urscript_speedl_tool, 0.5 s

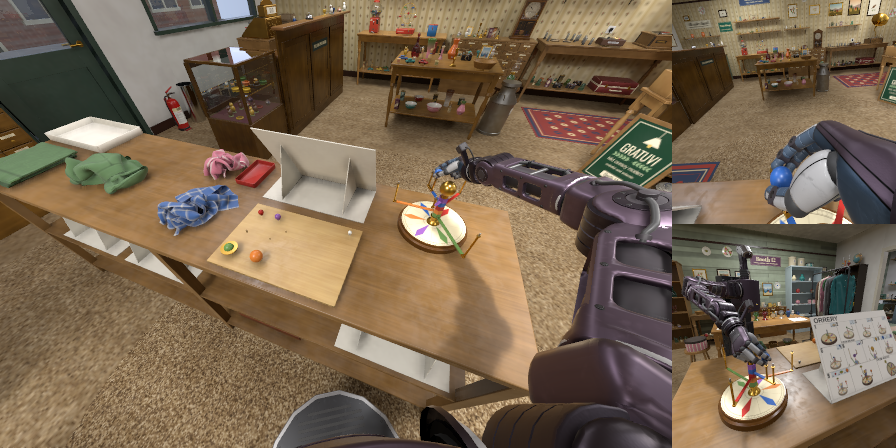R 321 406 598, -55 71 45, 63 0 78, 16, tips 13 24 104, 20 52 105, 5 54 105, -9 36 48, -18 35 43. Base. Head -10 47. Camera 588, 0 73 68, 100 0 0

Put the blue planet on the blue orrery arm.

speedl(in_tool([-0.008, 0.000, 0.008, 0.00, 0.00, 0.00]), a=5)
rq_move(252)
set_thumb([0.000, 0.000, 0.000])
set_index([0.000, 0.000, 0.000])
set_middle([0.000, 0.000, 0.000])
set_ring([0.000, 0.000, 0.000])
set_little([0.000, 0.000, 0.000])
set_base([0.000, 0.000, 0.000])
set_head([0.00, 0.00])
